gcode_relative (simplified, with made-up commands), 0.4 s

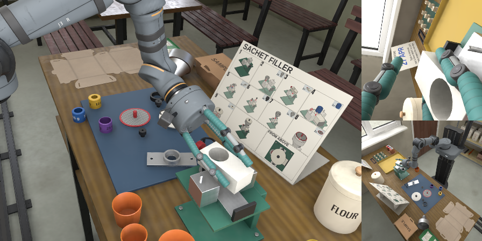R 586 -345 227, 14 -93 -34, -87 5 -49, 61. Base. Camera 206 -679 710, 45 66 -60, 85 -52 7

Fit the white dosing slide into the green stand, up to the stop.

G91 G1 X0.0 Y-0.3 Z-1.4 A-0.3 B0.1 C0.0 S72.4
